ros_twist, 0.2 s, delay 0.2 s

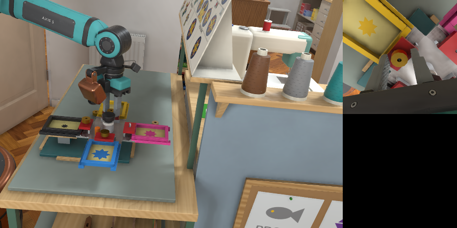R 698 -349 109, 0 0 -100, 68 -74 0, 35. Camera 641 -1324 620, 22 86 -46, 97 -19 11

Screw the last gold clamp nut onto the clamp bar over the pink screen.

twist: {linear: {x: -0.018, y: 0.047, z: 0.029}, angular: {x: 0.00, y: 0.00, z: 1.51}}
gripper: {position: 0.043}
